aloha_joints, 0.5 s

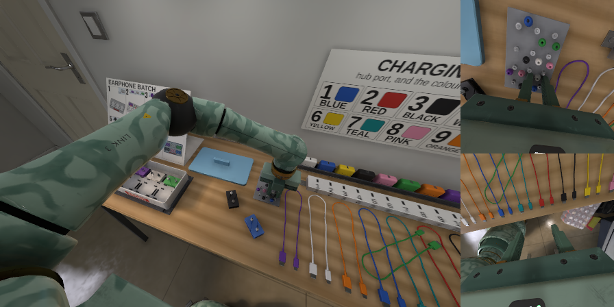R joints 121 107 -96 135 139 -127 73, 304 -439 931, 1 0 -100, 0 -100 0, 56. L joints 106 2 -115 78 120 -78 95, 518 -20 780, 0 0 -100, -2 -100 0, 19. Torso joints 223. Base. Camera 194 27 1260, 67 24 -70, 34 -94 0
[1.845, 0.035, -2.011, 1.359, 2.097, -1.365, 1.654, 0.17, 2.118, 1.876, -1.669, 2.363, 2.424, -2.209, 1.281, 0.51, 0.223, 0.000, 0.000, 0.000]

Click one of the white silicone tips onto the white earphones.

[1.842, 0.033, -2.011, 1.357, 2.095, -1.363, 1.653, 0.07, 2.118, 1.875, -1.670, 2.363, 2.424, -2.209, 1.281, 0.51, 0.223, 0.000, 0.000, 0.000]
